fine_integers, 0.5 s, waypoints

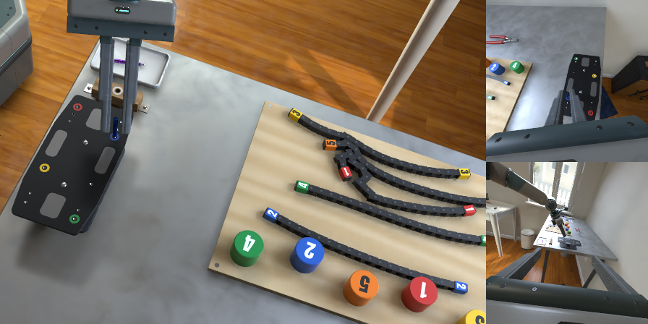R 596 -64 243, 65 70 -30, 75 -65 12, 128. L 903 297 84, 55 -15 -82, -27 -96 0, 15. Camera 1411 152 839, -45 32 -83, 31 93 19
59633,-6393,24263,-20069,-10220,-15526,12800,90306,29750,8356,28979,-3985,9054,1464

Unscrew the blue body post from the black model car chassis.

59630,-6407,24267,-20061,-10218,-15541,12800,90336,29812,8277,26361,-9734,8353,1464
